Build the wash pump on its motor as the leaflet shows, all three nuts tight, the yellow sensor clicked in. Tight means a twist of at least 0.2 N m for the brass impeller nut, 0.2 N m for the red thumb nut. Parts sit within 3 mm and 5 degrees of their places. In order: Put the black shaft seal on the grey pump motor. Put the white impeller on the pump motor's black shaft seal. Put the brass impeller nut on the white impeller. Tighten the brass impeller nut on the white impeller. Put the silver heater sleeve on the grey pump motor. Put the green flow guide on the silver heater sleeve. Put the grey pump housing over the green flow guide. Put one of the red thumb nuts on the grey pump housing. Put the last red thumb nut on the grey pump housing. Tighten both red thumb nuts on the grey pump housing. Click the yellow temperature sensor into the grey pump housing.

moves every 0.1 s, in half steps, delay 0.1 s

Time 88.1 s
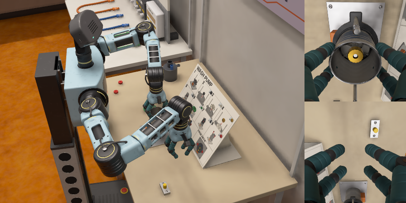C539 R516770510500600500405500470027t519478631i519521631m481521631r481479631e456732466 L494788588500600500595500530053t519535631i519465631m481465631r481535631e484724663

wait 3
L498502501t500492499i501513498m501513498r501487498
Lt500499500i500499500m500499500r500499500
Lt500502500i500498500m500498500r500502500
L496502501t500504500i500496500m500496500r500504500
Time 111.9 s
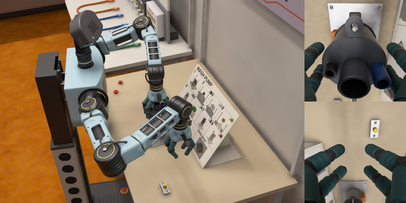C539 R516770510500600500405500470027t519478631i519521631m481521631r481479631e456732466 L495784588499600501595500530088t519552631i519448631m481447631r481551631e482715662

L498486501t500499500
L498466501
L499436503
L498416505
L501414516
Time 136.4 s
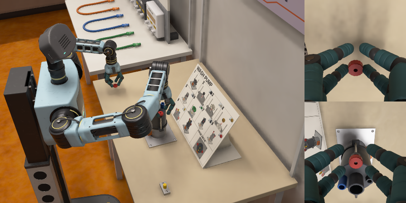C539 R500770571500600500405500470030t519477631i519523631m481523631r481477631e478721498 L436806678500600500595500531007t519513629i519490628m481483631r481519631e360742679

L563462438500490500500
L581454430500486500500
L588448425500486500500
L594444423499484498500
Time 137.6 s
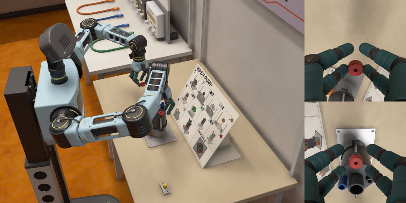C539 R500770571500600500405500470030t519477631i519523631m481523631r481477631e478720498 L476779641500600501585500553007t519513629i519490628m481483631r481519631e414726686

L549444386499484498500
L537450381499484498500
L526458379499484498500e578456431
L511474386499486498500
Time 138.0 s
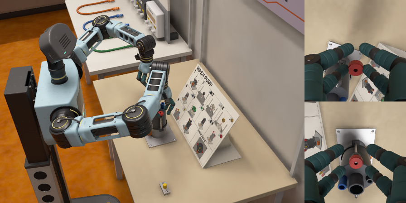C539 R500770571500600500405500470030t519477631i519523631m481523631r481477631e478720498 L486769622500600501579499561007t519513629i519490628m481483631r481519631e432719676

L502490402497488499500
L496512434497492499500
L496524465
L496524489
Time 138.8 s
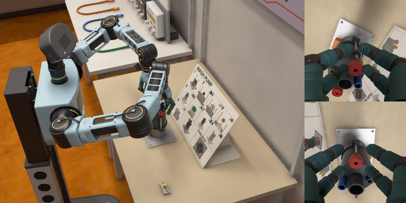C539 R500770571500600500405500470030t519477631i519523631m481523631r481477631e478720498 L487769603501600501574499568007t519513629i519490628m481483631r481519631e443715665

L500514500
L501526502
L501532502
L499530503
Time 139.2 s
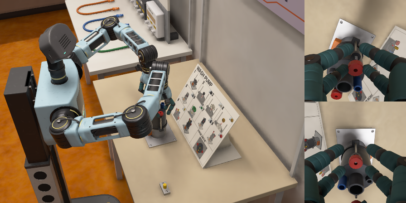C539 R500770571500600500405500470030t519477631i519523631m481523631r481477631e478721498 L487772603500600500574499568007t519513629i519490628m481483631r481519631e443716665

L498526501
L497524499500502500500
L500516500500516500500
L501508502500532500500
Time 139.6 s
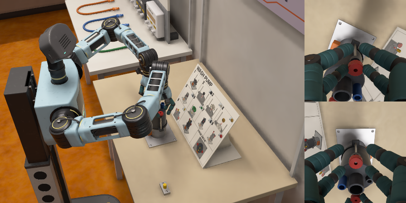C539 R500770571500600500405500470030t519477631i519523631m481523631r481477631e478721498 L487776604500600500574499567007t519513629i519490628m481483631r481519631e443718666

L503502503500544500500
L506502504500548500500m500509497
L505502502500548500500
L505502502502546499500
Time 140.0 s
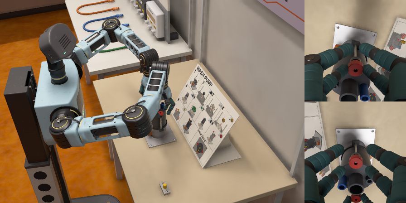C539 R500770571500600500405500470030t519477631i519523631m481523631r481477631e478721498 L488776604500600500588500547007t519513629i519490628m481483631r481519631e443719666

L503502501502532499500
hold
hold
hold
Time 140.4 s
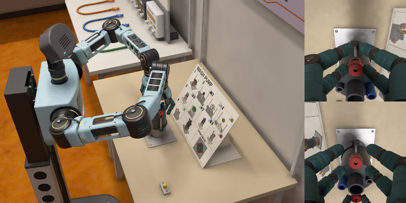C539 R500770571500600500405500470030t519477631i519523631m481523631r481477631e478721498 L489776605501600501595499530007t519513629i519490628m481483631r481519631e444720666

R497514499
R496528499 Lt500502500i500497501m500506498r500494498
R496536499 Lt500507501i500491502m500499499r500500499
R496534501 L499502503t500509501i500488502m500495500r500504500
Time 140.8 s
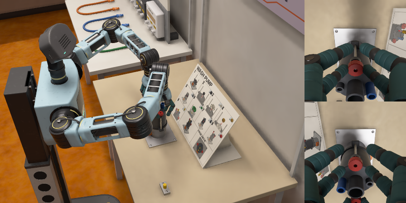C539 R500773571500600500405500470030t519477631i519523631m481523631r481477631e478721498 L489776605501600501595499530009t519514629i519489629m481483631r481519631e444720666

R493524515 L493502517498500501500t500508502i500489502m500494501r500504501
R485514531 L484502533t500504501m500495501r500504501
R465504527 L464502529r500502501e468498530
R453500510 L451500513m500499500r500501500
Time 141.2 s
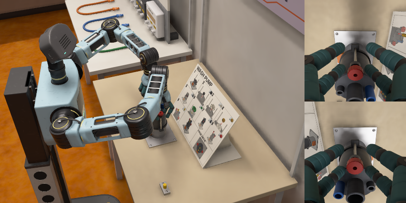C539 R499776574500600500405500470030t519477631i519523631m481523631r481477631e478723500 L488776608500600500595500531029t519523631i519478631m481477631r481523631e442720668

R472500480 L475500481
R504500456 L506500456
R517502439 L518502437
R519504428 L518502430r500499500
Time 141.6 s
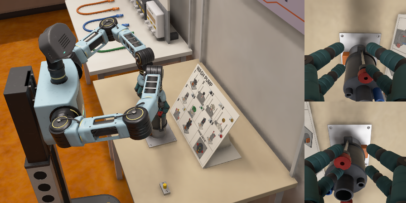C539 R495776573501600500405501469030t519477631i519523631m481523631r481472632e478723498 L484776607501600500595499531030t519523631i519477631m481477631r481526632e440719669

R545504446r500508499 L543500447r500494499
R569500487r500511498 L568498487r500490499
R552500535r500506499 L552500533r500494499
R512502559r500501500 L513506561r500499500
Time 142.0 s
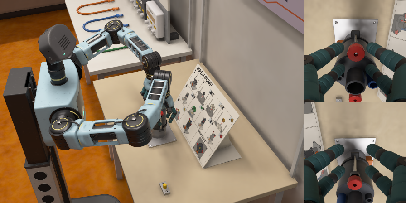C539 R504776565500600501405500470030t519477631i519523631m481523631r481477631e478724493 L493776599500600501595500530030t519523631i519476631m481477631r481523631e447719662

R487502568 L490504569i500503500
R479500567 L481500568m500503499
R452502546m500492499 L454502545i500501500m500510499e462496536
R427504510m500489498 L427506510m500512498
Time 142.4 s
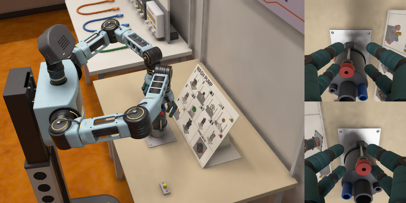C539 R502776575500600500405500469030t519477631i519523631m481530632r481477631e478724502 L492776609501600500595500531030t519523631i519477631m481470632r481523631e443721667

R444502466500500500500m500494499 L442504467m500506499
R484498440m500499500 L482498441m500501500
R508500432 L507498430m500499500
R518504430 L516502431
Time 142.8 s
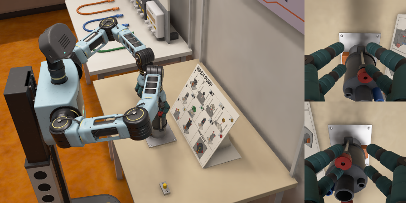C539 R495776573501600500405501469030t519477631i519523631m481522631r481470632e478723498 L485776607501600500595499531030t519523631i519477631m481478631r481527632e440719669

R544504451m500501500r500510498 L542502451m500499500r500493499
R568500487r500512498 L568500487m500499500r500490498
R552498533r500505499 L552500533
R512502559r500501500 L514504559r500499500
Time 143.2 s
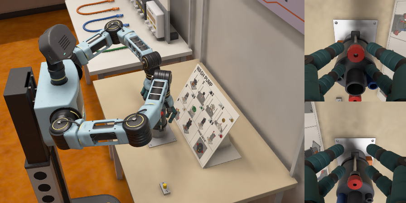C539 R504776565500600500405500470030t519477631i519523631m481523631r481478631e478724493 L493776599500600501595500530030t519523631i519477631m481477631r481523631e447719662

R487504568r500499500 L490502569
R479500567 L481500568
R452502546m500492499r500499500 L452502546m500509499e461498539
R427504510m500490498 L427506510m500512498e467492528
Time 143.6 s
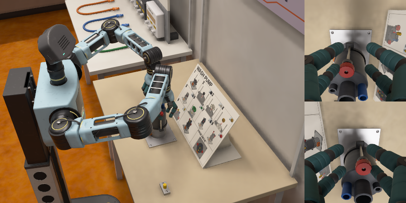C539 R502776575500600500405500469030t519477631i519523631m481530632r481478631e478724503 L492776609501600500595500531030t519523631i519477631m481470632r481523631e443721667

R444502466m500494499 L444504466m500506499
R484500440m500499500 L482498441m500501500
R508500432e493494443 L507498430
R518504430 L514502432
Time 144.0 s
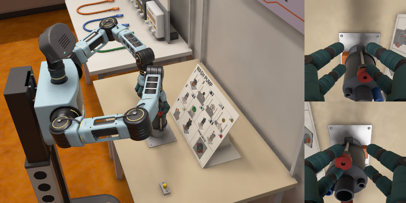C539 R495776573501600500405501469030t519477631i519523631m481522631r481470632e478724498 L485776606501600500595499531030t519523631i519477631m481478631r481528632e440719669

R544502451m500501500r500510499 L542502451m500499500r500492498
R568500489r500512498 L568500489r500490498
R552500533r500505499 L552500533
R512504559r500501500 L514504559r500499500
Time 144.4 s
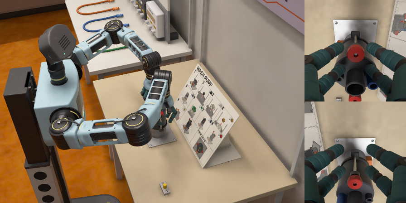C539 R504776565500600500405500470030t519477631i519523631m481523631r481478631e478724493 L493776599500600501595500530030t519523631i519476631m481477631r481523631e447719662

R487502568r500499500 L489502567
R479498567 L479500569
R452500546m500492499r500499500 L453502548m500510499r500501500
R427504510m500490499 L427506510m500512498e467492528
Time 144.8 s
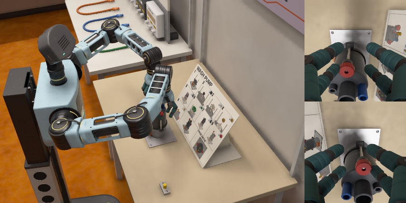C539 R502776575500600500405499469030t519477631i519523631m481530632r481478631e478724503 L492776609501600500595500531030t519523631i519477631m481470632r481522631e443720667

R444502466 L444504466m500505499
R484500440m500499500 L484498440m500501500
R507500430 L507498430m500499500
R518504430 L514502432
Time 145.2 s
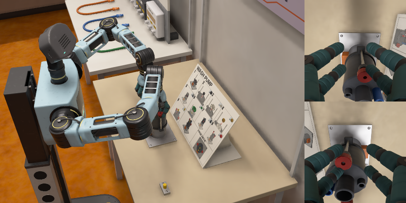C539 R495776573501600500405501469030t519477631i519523631m481522631r481470632e478723498 L485776606501600500595499531030t519523631i519477631m481478631r481528632e440719669

R544504451m500501500r500510499 L541502452m500499500r500493499
R568500489r500512498 L568500489r500490499
R552500533r500505499 L552500533r500494499
R512502559r500501500 L514504559r500499500
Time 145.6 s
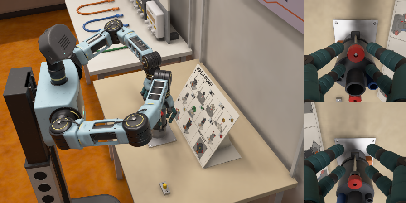C539 R504776565500600500405500470030t519477631i519523631m481523631r481478631e478724493 L493776599500600501595500530030t519523631i519476631m481477631r481523631e447719662

R487504568r500499500 L489502567
R479500567 L479500569
R453502548m500493499 L453502548m500509499
R428504512m500490498 L427506510m500512498
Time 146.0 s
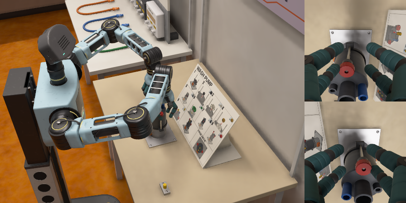C539 R502776575500600500405500469030t519477631i519523631m481530632r481478631e478724503 L492776609501600500595500531030t519523631i519477631m481470632r481523631e443720667

R444502466m500494499 L444502466m500506499e496488499
R483498438m500498500 L484498440m500501500
R507500430m500501500 L507498430
R516504431m500501500 L514502432
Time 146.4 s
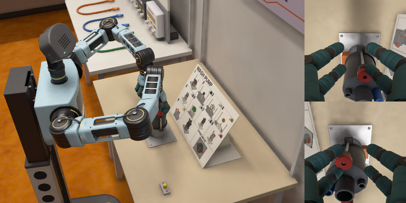C539 R495776572501600500405501469030t519477631i519523631m481522631r481470632e478724498 L485776606501600500595499531030t519523631i519477631m481478631r481527632e440719669

R543504453r500510499 L541502452m500499500r500493499
R568500489r500511498 L568500489r500490498
R552500533r500505499 L552500533
R511502557r500501500 L514504559r500499500
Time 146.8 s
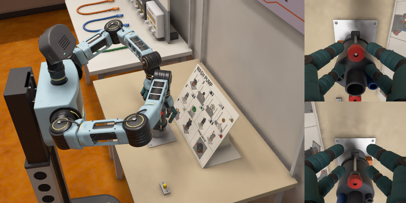C539 R504776565500600500405500470030t519477631i519523631m481523631r481478631e478725493 L493776599500600501595500530030t519523631i519476631m481477631r481523631e447719662

R487502568 L487504568
R479500567r500499500 L479502569
R453502548m500493499r500499500e499492522 L453504548m500509499
R428504512m500490499e497488480 L427504510m500511499
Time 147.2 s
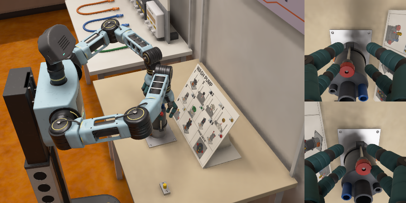C539 R502776575500600500405500469030t519477631i519523631m481530632r481477631e479725503 L492776609501600500595500531030t519523631i519477631m481471632r481523631e443720667

R444502466m500494499e496486451 L444502466m500505499
R483500438m500499500e496496444 L484498440m500501500
R507500430 L509498429
R518504430 L516502431m500499500
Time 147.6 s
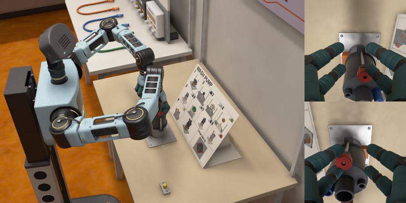C539 R495776572501600500405501469030t519477631i519523631m481522631r481470632e478723498 L485776606501600500595499531030t519523631i519477631m481478631r481528632e440720669

R543502453r500510499 L541502452r500493499
R569500491r500512498 L566500490r500490498e527498467
R552500533r500505499 L550500534r500495499
R512502559r500501500 L514504559r500499500
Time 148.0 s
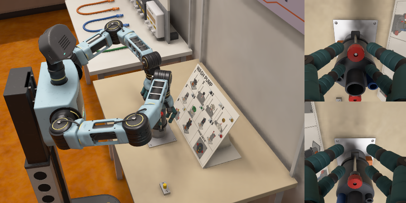C539 R504776565500600500405500470030t519477631i519523631m481523631r481478631e478724493 L493776599500600501595500530030t519523631i519477631m481477631r481523631e447719662

R487502568 L489502567
R479498567r500499500 L481502568
R452502546m500492499r500499500 L453504548m500509499
R424504513m500490498 L424506513m500512498
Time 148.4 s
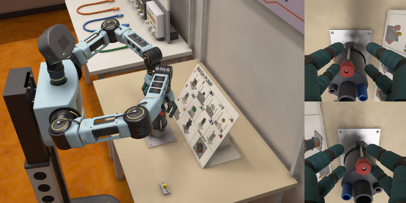C539 R502776575500600500405499469030t519477631i519523631m481530632r481478631e478724503 L492776609501600500595500531030t519523631i519477631m481470632r481523631e443720667

R427502485 L425502486m500506499
R452498478m500499500 Lm500501500
L482498489
Rt500507499
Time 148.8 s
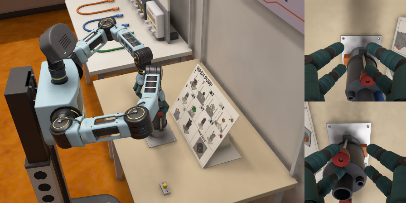C539 R493776574501600500405501470035t519472632i519523631m481522631r481477631e478723500 L482776609501600500595499530030t519523631i519477631m481478631r481523631e438720672

Rt500504499i500498500m500499500r500501500 Lm500499500
Rt499506498i500493498m500494498r500507498
Rt499509498i500488497m500489497r500512497
Rt499511497i500488496m500488496r500513496 L493500498
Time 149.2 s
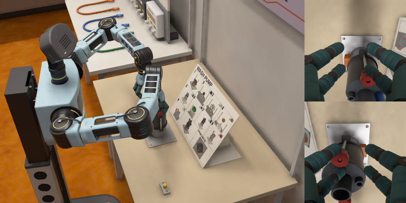C539 R493777575500600499405500470030t519474631i519520630m481520630r481480630e478723500 L482777609500600500595500530030t519523631i519477631m481477631r481523631e438720672

Rt499503500i500506501m500505501r500495501
hold
Rr500490503
Ri500504501
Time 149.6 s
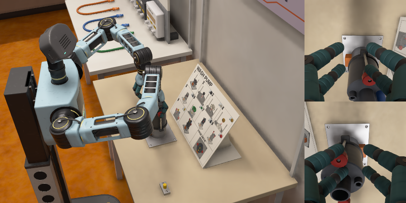C539 R492776574500600499405500470027t519477631i519520630m481520630r481480630e478723500 L481776609500600500595500530030t519523631i519477631m481477631r481523631e438720672

hold
Rt498500500
R506502494 L506502492
R521502476 L522502473
R527500455 L528502452
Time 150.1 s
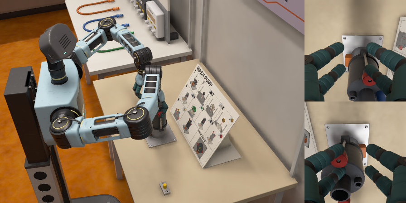C539 R493776574500600499405500470029t519477631i519523631m481522631r481477631e478723500 L482776608500600500595500530030t519523631i519477631m481477631r481523631e438720671

R521502433 L520502434
R539502429 L532500434r500503500
R579502447t500499500r500497500 L572500450e536492456
R504504473503500501500 L504500473504500501500r500493499e496502506 B500500500
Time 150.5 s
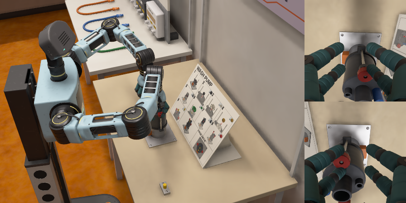C539 R494776573500600500406500466029t518477631i519523631m481522631r481477632e478724494 L485777606500600499595500533030t519523631i519477631m481477631r481530632e444719665

R468502505t501500500r500505499 Lr500494499e478500527
Lr500497500
Lr500499500
R491500510r500512498 Lr500494499
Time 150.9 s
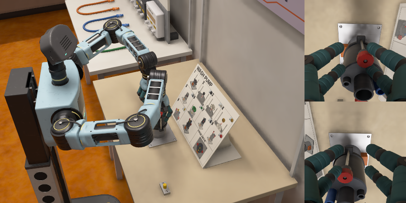C539 R496777568500600501406500467030t518477631i519523631m481523631r481467633e478724494 L486776601501600501595499532030t519523631i519477631m481477631r481529632e444719665

Rr500516498 L494502500r500490498
R492500496502498499500r500517497 Lr500488498
Rt500499500i500502500m500502500r500518497 Lt500501500i500499500m500498500
R502500506500500500500r500519496 L499502511499502503500r500487498
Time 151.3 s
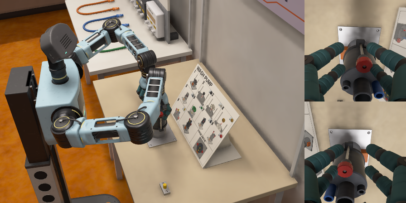C539 R496777570499600502406500467030t518477631i519523631m481523631r481466632e478724495 L486776602501600501594499533030t519523631i519477631m481477631r481531632e443719666

R517500511497504499500r500521495 L512504521499504503500r500486497
R520500514t500499500r500521495 L513504525t500501500r500485497
Rr500519495 Lr500487497
R506500504500492500500 L500502506500494500500
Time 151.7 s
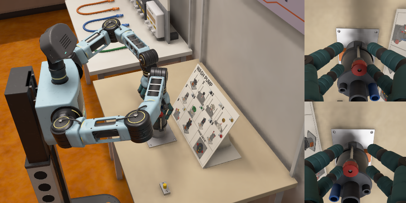C539 R499777571500600501405500468032t518476631i519525631m481524631r481477631e478724497 L488777605500600500595500531032t519524631i519476631m481475631r481524631e443720667

R502502499500482500500r500510497 L496504499500482500500r500494498
R502502499500472500500r500507497 L492504496500474500500
R500502500500468500500r500505498 L490502497500468500500r500497499
R501502502500466500500r500504498 L490502497500468500500r500498500
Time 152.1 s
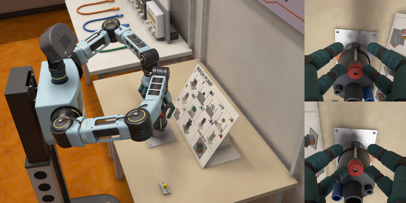C539 R500777572500600500408500461033t518475631i519525631m481524631r481482630e479724498 L488777606499600500592501539033t519525631i519476631m481475631r481519630e442720667

R501500502500466500500r500503499 L492500496500468500500r500499500
R500500500502474499500r500502500 L494500496500476500500r500501500
Rr500501500 L497500497500486500500
Rr500500501 Lr500503501
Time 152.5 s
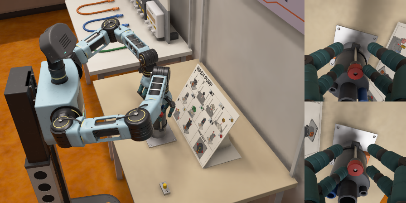C539 R501777573500600500417500445033t518475631i519525631m481524631r481481630e479725499 L487777605499600500583501555033t519525631i519476631m481475631r481520630e442720667

Rr500499500 Lr500504501
Rr500499500 Lr500504501
Rr500498500
hold
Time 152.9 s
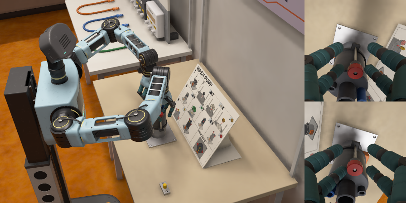C539 R500777572500600501418500443033t518475631i519525631m481524631r481479630e479725499 L487777605499600500582501557033t519525631i519476631m481475631r481523631e442720667

Rr500497501
R498500501 L500502500
hold
hold
Rr500499500
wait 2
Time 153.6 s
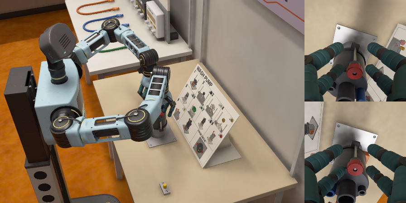C539 R501777573500600501418500443033t518475631i519525631m481524631r481476631e479725499 L487777605499600500582501557033t519525631i519476631m481475631r481524631e443720667

R501502496t500508500i500492500m500492500r500509500 L501500496t500491500i500509500m500509500r500492500
R502504493497502499500t500503499i500496499m500496499r500505499 L501500491500502500500t500496499i500506499m500505499r500495499
R502504493t500512496i500482494m500482494r500518494 Lt500488496i500519493m500519494r500481494
R501502496t500505500i500496500m500496500r500501500 L500502494t500495500i500506500m500502500r500495500
Rt500502501m500503501r500499500 Lt500498501m500499500r500501500
